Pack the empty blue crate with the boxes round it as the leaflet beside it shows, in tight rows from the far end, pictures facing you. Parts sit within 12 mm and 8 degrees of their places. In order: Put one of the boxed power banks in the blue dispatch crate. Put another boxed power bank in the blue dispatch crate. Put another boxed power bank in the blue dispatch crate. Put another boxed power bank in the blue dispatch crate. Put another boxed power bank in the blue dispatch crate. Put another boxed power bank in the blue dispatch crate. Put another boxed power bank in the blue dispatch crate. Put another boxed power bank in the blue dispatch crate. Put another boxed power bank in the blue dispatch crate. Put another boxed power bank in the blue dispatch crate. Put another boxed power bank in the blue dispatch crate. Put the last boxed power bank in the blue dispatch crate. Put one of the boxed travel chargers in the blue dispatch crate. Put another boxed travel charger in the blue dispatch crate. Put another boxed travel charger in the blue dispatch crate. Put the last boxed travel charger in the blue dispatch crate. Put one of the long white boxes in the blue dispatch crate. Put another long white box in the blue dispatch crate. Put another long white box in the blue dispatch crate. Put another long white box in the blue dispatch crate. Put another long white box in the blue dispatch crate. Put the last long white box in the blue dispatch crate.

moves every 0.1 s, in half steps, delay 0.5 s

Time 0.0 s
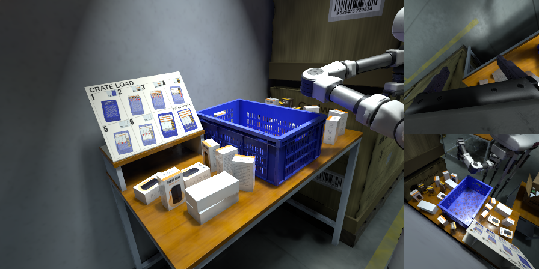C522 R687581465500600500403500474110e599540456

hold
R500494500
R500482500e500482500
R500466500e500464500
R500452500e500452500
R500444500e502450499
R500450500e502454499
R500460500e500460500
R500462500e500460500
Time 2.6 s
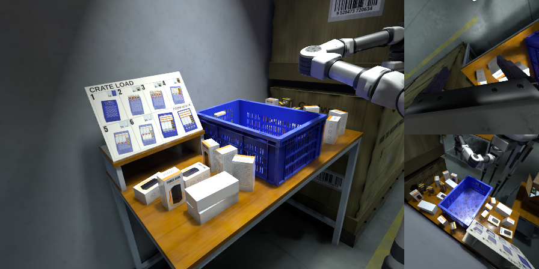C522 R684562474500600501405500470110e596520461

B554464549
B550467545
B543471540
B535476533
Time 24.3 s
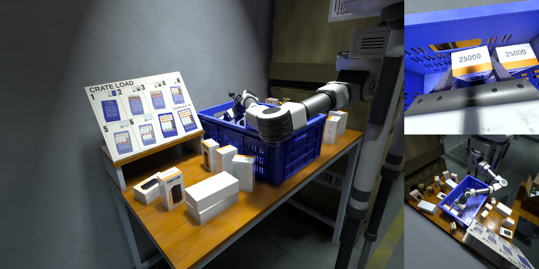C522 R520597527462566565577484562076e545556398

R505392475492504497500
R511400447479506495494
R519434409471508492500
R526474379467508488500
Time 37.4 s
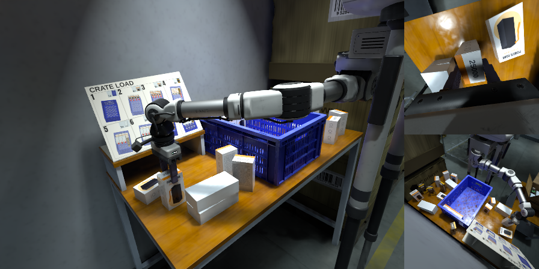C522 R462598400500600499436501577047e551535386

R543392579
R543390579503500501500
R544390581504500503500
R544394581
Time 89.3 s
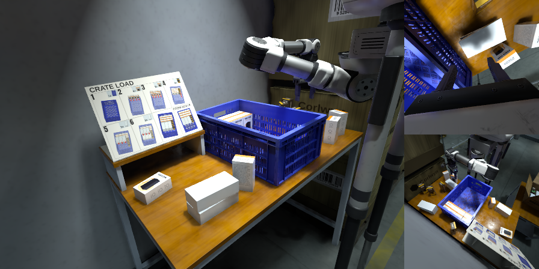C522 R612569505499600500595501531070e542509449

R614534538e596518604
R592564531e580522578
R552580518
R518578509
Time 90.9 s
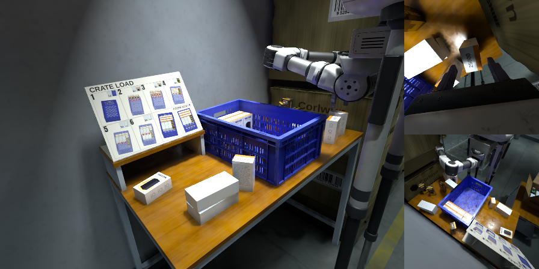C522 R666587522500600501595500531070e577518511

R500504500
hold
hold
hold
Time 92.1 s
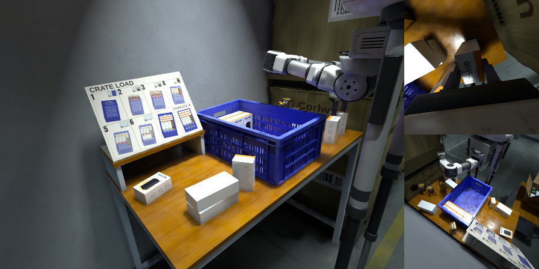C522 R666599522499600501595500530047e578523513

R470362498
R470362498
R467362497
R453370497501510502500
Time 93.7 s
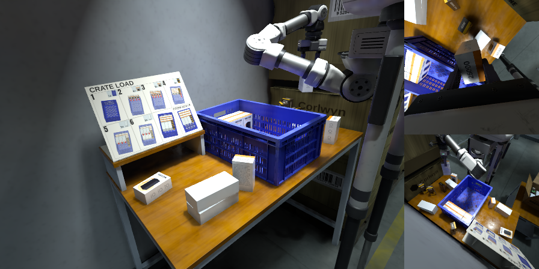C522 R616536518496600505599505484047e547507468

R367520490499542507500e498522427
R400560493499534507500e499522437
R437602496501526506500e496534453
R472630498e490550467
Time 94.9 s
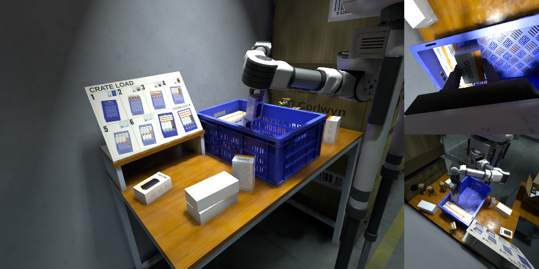C522 R556570513490599511562515423047e539523420

R500498500500502500500
hold
hold
R497508513
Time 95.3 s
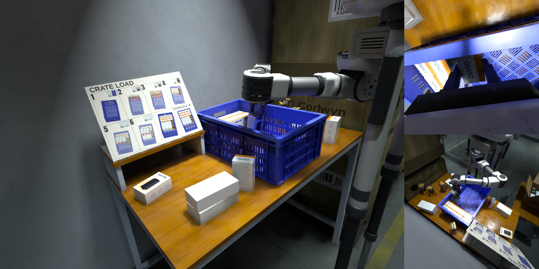C522 R557591513490599511562514423047e537532419

R493516526
R493520530503500501500
R495518525503500501510
R497510513500500500505
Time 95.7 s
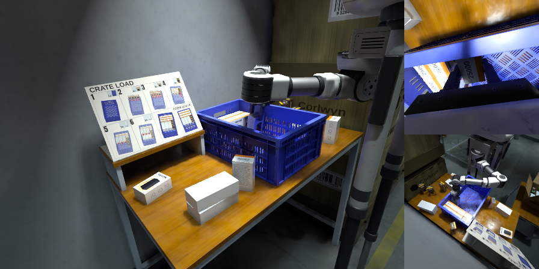C522 R557591513490599511561514422047e537532419

hold
hold
hold
hold
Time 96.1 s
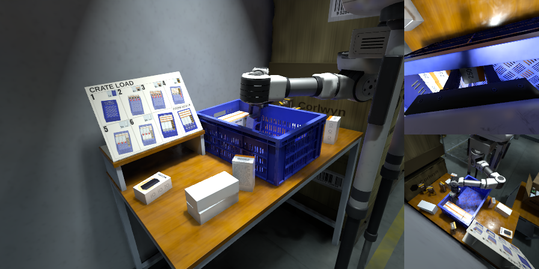C522 R556595517490599511561515422047e536534423

hold
hold
R504476498
R506448495
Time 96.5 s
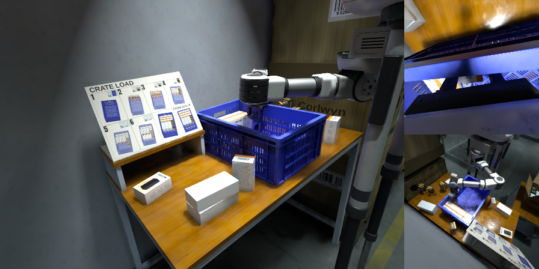C522 R555596519490599511561515422057e536535425

R505426493
R505416493e504464491
R515406481e508460485
R531406468498504501518e510458479
R538434460495530503500
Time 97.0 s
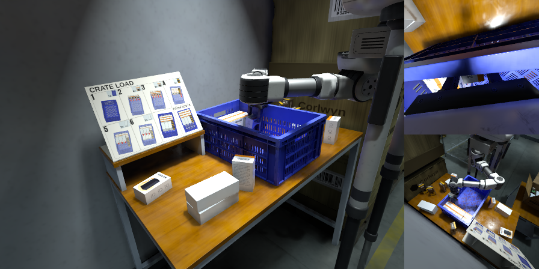C522 R555594519491599511561515422052e536534425

R537468459489558505500
R535492459486578507500
R533498463484588508500
R533502468481594507500
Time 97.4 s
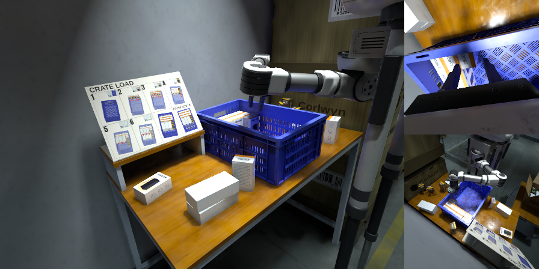C522 R557577516490599511561515423052e537526423

R532502470480594506500e504480500
R532502475481594503500e504476500
R531500477483594502500e503484505
R535500480482594500500e503478510
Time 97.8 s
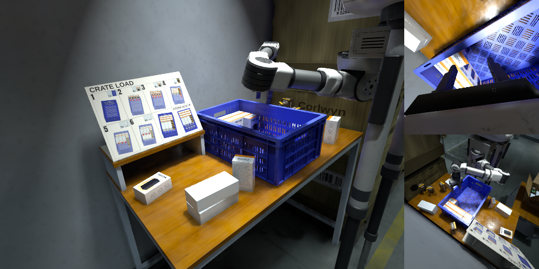C522 R564568509490599509538512408070e539523419

R534500483482594500500e502482517
R536500486481594498500e499486525
R537500490483594497500e502478526
R538500492482592496500e499484534
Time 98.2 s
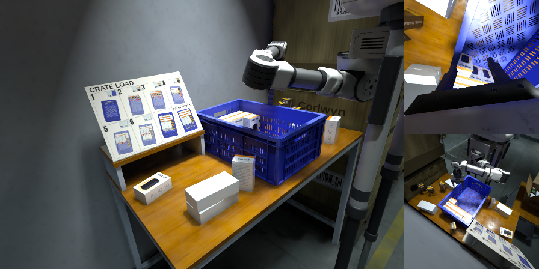C522 R572568502490599503464499407070e539521419

R540500495481592494500
R542500499481594494500
R546500501482594491500
R555500501484586490500
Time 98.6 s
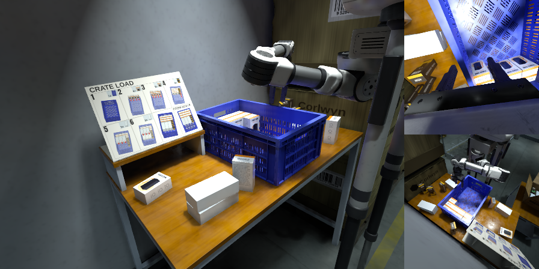C522 R579568498489599497414489451070e539518422

R569500503485576492500
R596500507491548496500e514480607
R622500510e531454626
R635500510
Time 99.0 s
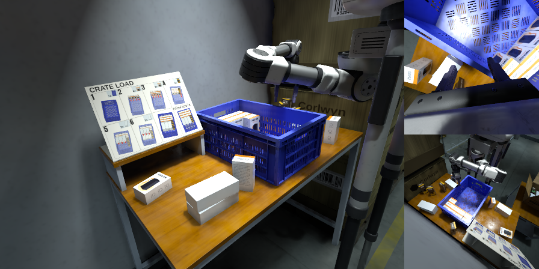C522 R587568497489599491402490516070e538518431

R638500510e563464650
R638502510499498498500
R634510512
R615540511
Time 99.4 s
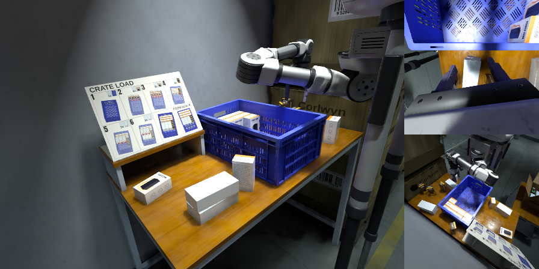C522 R599568497488598487422499562070e538519450

R590572508
R548586502
R514580497
R498554496
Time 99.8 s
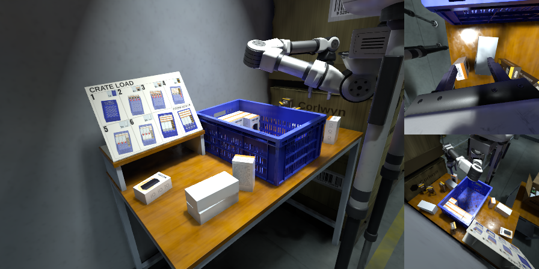C522 R627568499487598487424499565070e551510480

R497524499
hold
hold
R500500500
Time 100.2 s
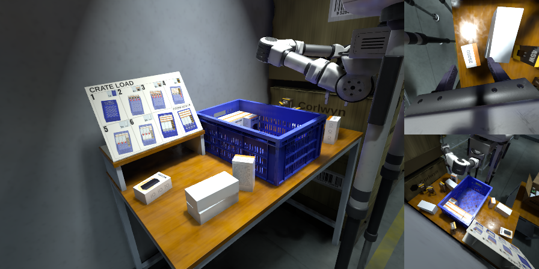C522 R649580501487598487424499565070e567510500

hold
R500504500
R498522496
R497544495
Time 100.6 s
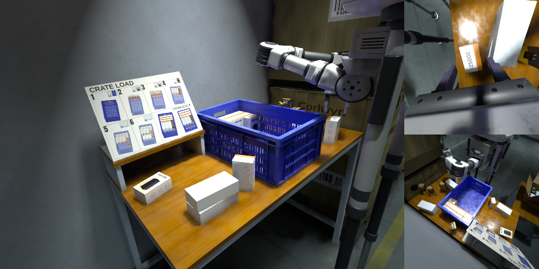C522 R649587500488598487424499565070e567514501

R496552493e503518510
R495550494502500499472e501516506
R495532496
R499516498
R500504500500500500500
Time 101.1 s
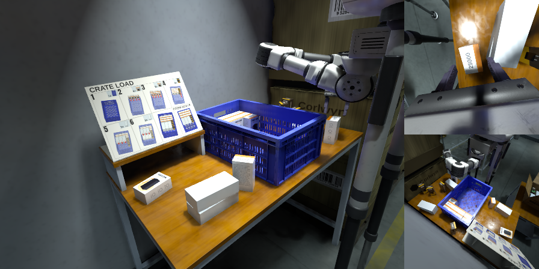C522 R648590500488598487424500565070e567514501

hold
hold
hold
R500500500500500500494
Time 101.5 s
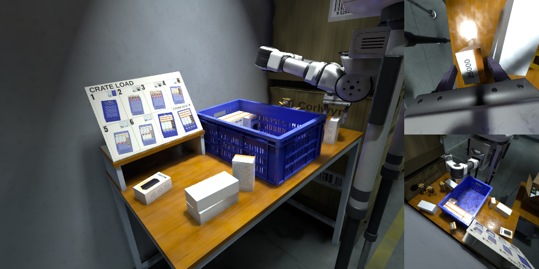C522 R648599499489599488424499565064e567518503

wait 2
R498474501
R496444500
R487410500
R478388500
R471374501501494502500e464478451
R466370499503484501500e463488449
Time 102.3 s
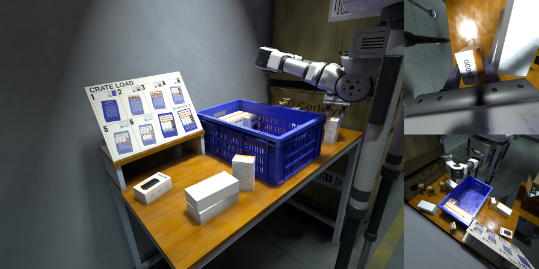C522 R648599499489599488424499565047e567518503

R453372501508464503500
R440378501513442504500
R420396502515424503500
R401414504517416503500e449470356
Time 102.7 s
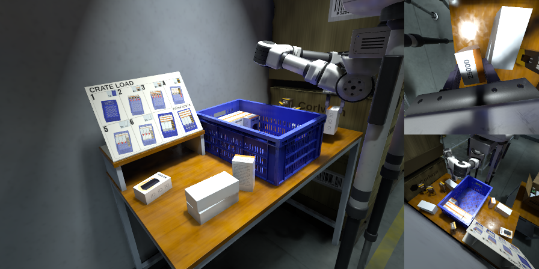C522 R645583499489599488424499565047e563511496

R384442505517412503500e451488343
R376464503518408500500e461506340
R374482504517406498500e471518346
R374492504516406496500e486520359
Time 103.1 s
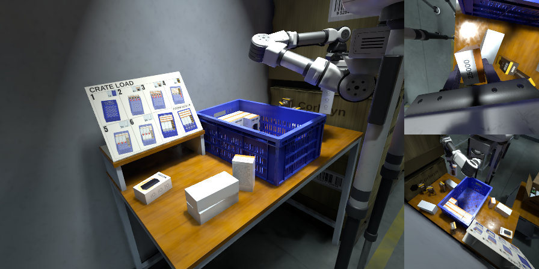C522 R637559499490599490413496550047e554505481

R377500505515406495500e498520373
R377500505514406493500e506518385
R377498505513406491500e513514399
R375500506514406488500e517512415
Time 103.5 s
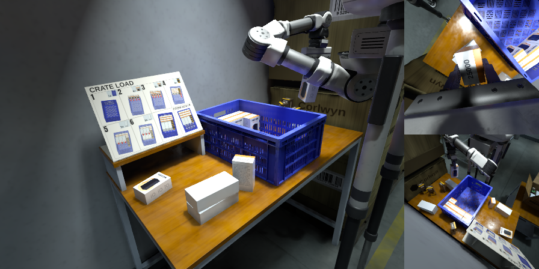C522 R613543500494600498402493483047e544502450

R373506506513406486500e517512428
R372518505512408485500e516514443
R379544506510410484500
R393572505509414482500
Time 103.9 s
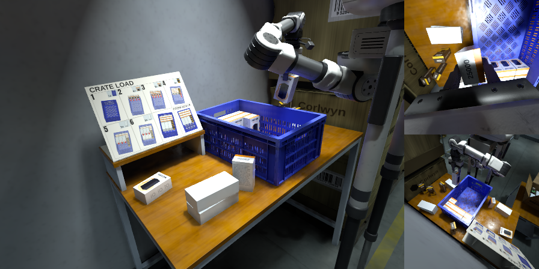C522 R587543500497600505434502425047e543507423

R421600504507420483500
R450620503507430483500
R477632503505452488500
R493634504504474494500
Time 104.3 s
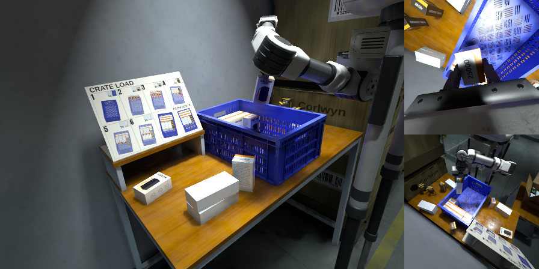C522 R561544501501599513496513401047e546509407

R502620504501490497500
R503596501
R503558501
R503524501
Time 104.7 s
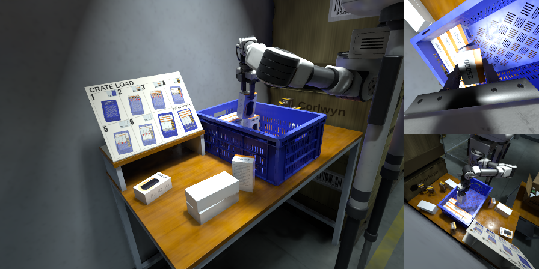C522 R544563502504598520552515416047e546518400

R503504501
hold
hold
hold
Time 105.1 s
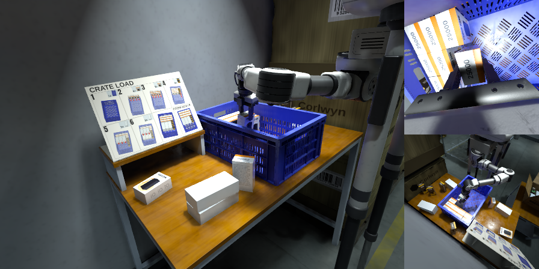C522 R542588502504598521562514423047e545529399

R497508513
R495518525
R493520530
R492518524501500502510
R497510513501500502505
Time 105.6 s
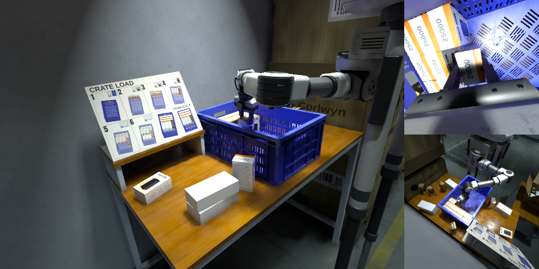C522 R543591502504598521562514423047e544530399

R500502504
hold
hold
hold
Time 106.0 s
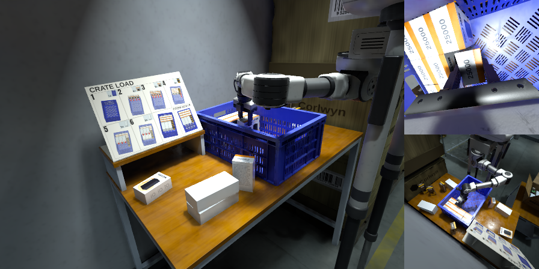C522 R542594505504598521562514422047e542532403

hold
hold
R500478496
R499456489
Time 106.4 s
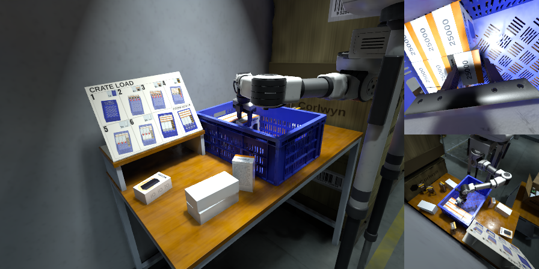C522 R541596508504598522561515423052e542532405

R499440489498500501500
R498434492494500501500
R499416498486500503500
R499402503478500505500
R502406504478500505500
R502426504483500502500
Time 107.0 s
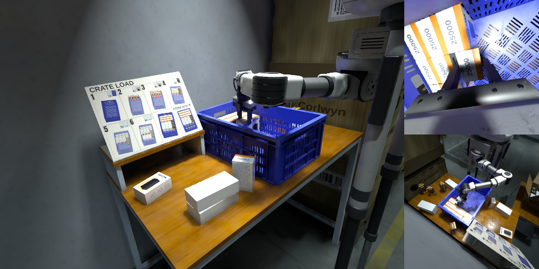C522 R541592507504598522561515423052e542530404

R500456500489500501500
R498480501
hold
hold
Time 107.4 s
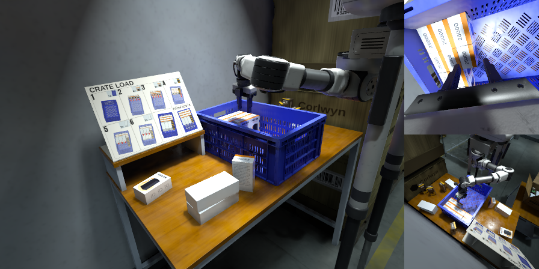C522 R541575506501599513561509422052e543518408

hold
B499502502
B497508507
B494517516
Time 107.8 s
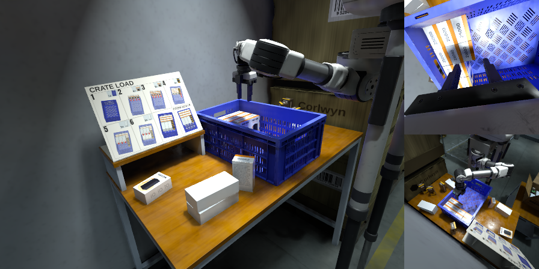C522 R541564506500600504561503421052e544510414

B491525524
B489531531
B487536535
B486538537
B485539537
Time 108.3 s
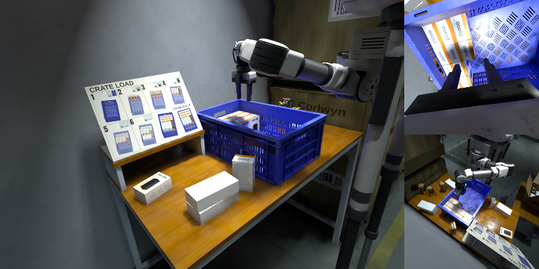C522 R540564505500600504562503421052e543510412

B486537536
B488533532
B491526526
B493518519
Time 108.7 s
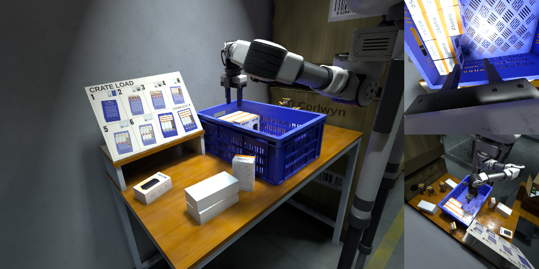C522 R524564483500600504568503427052e535510391

B496510511
hold
hold
hold
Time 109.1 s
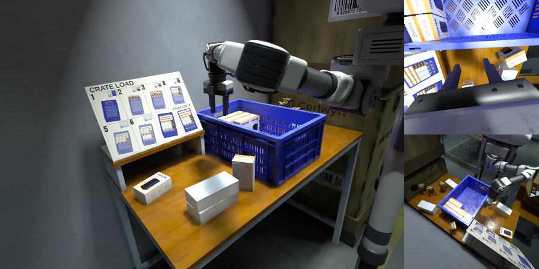C522 R506564454499600505575503434052e527510364

hold
hold
hold
hold
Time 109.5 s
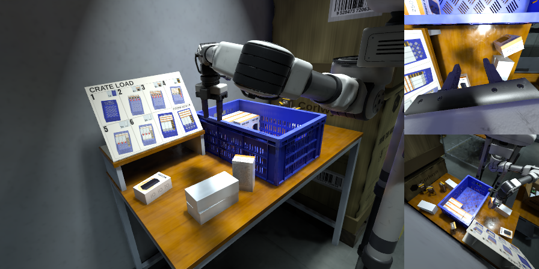C522 R501564443499600505578503437052e525510354

R475520490498500501500
R445542481495500503540
R418564472491500505540
R401576470490500507540
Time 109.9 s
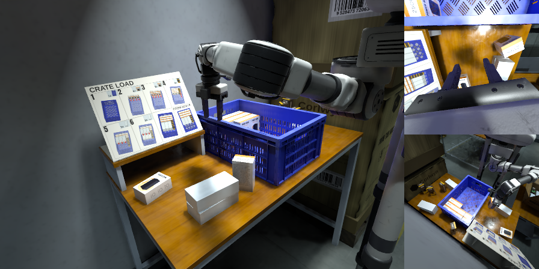C522 R501564444499600504578503437052e525510354

R394580464488500508540
R391582463487500509532
R392582465487500509500
R392582465487500509500
